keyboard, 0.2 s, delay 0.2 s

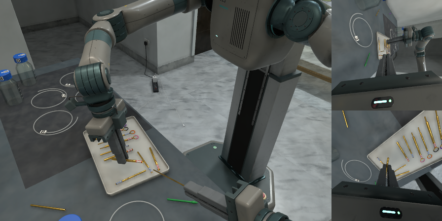R -127 552 498, 17 98 -6, 28 1 96, 6. L 57 481 339, -64 34 68, -24 -94 25, 3. Base. Camera 1425, 0 61 80, 100 0 0

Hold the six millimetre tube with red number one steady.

R> d19 r4 s5 k2 e9 l2 x6 L> z2
